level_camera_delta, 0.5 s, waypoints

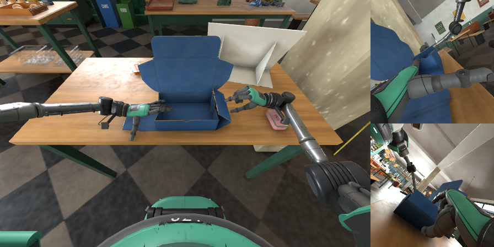R 196 388 372, -85 53 6, -53 -84 -6, 47, tips 15 4 125, 15 89 126, 6 44 74, -10 40 66, -22 39 60. L -134 476 337, 55 83 -8, -83 55 -10, 96, tips 118 6 48, 16 -152 81, 3 -157 97, -20 -143 98, -35 -136 62. Base. Head 0 46. Camera 1262, 0 81 58, 100 0 0

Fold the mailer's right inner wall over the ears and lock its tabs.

R468504501500500500499t500501500i500500500m500500501r500500499l500500499 L498512499494499502500t499501500i502501503m501501501r498502502l500501503 B500500500
